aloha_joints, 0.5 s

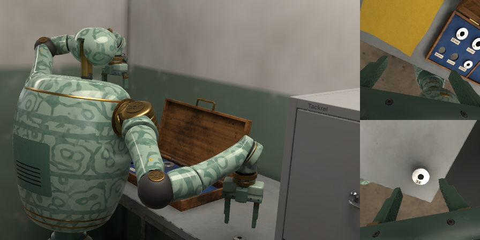R joints 125 139 -104 123 123 -128 10, 153 -568 921, 2 1 -100, 35 -94 -1, 67. L joints 144 45 -112 104 161 -115 93, 442 223 1162, 0 0 -100, 0 -100 0, 110. Torso joints 292. Base. Camera -869 -1065 1474, 79 56 -23, 59 -81 5
[2.519, 0.779, -1.952, 1.816, 2.807, -2.012, 1.620, 1.00, 2.174, 2.423, -1.810, 2.144, 2.139, -2.237, 0.174, 0.60, 0.292, 0.000, 0.000, 0.000]

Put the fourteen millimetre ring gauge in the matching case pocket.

[2.516, 0.780, -1.952, 1.817, 2.803, -2.009, 1.619, 1.00, 2.261, 2.457, -1.968, 2.111, 1.948, -2.137, 0.082, 0.60, 0.293, 0.000, 0.000, 0.000]
